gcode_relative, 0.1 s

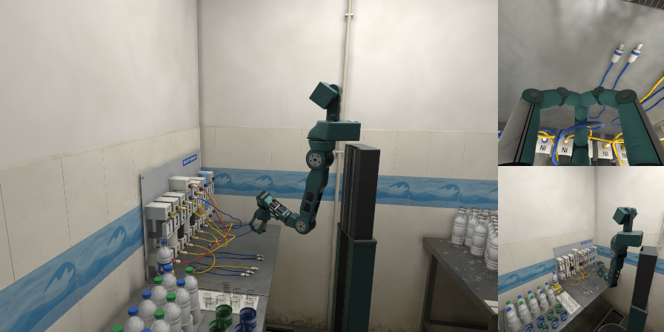R 348 -273 118, 28 -6 -96, 52 85 10, 0, tips 0 -7 137, 5 3 138, -7 4 138. Base. Camera 489 1416 849, -5 -98 -20, -100 5 1

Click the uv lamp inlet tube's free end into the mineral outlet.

G91 G1 X0.6 Y-0.4 Z-10.7
